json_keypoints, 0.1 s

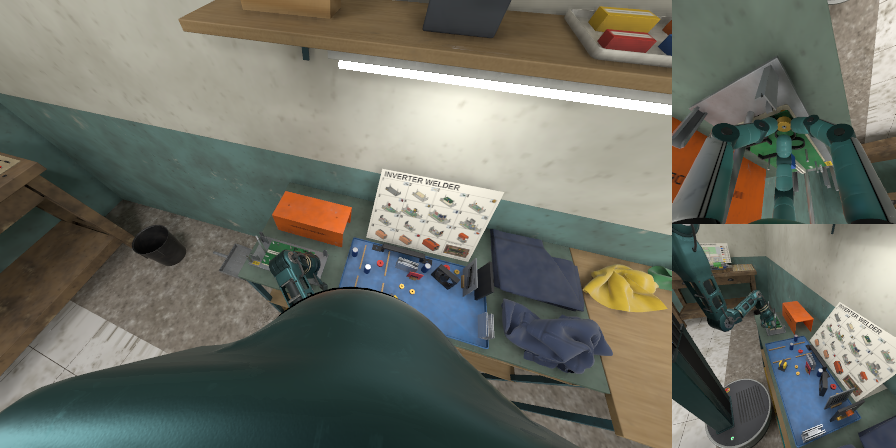R 377 196 42, 18 26 -95, -45 88 16, 15, tips 0 -17 152, 15 9 152, -11 6 150. Base. Camera 98 12 852, 53 10 -84, 19 -98 0
{"arm": {"points": [355.1, 164.1, 156.1, 384.5, 180.2, 39.5, 368.7, 211.3, 45.2], "thumb": [0.0, -17.4, 151.7], "index": [15.5, 8.9, 151.5], "middle": [-10.9, 6.3, 150.3]}, "base": [0.0, 0.0, 0.000]}

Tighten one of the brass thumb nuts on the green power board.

{"arm": {"points": [347.8, 172.4, 156.1, 379.9, 185.2, 40.7, 377.4, 204.8, 43.9], "thumb": [0.0, 1.6, 141.7], "index": [-7.6, -5.1, 136.5], "middle": [10.1, -5.7, 135.3]}, "base": [-0.2, 0.0, 0.000]}
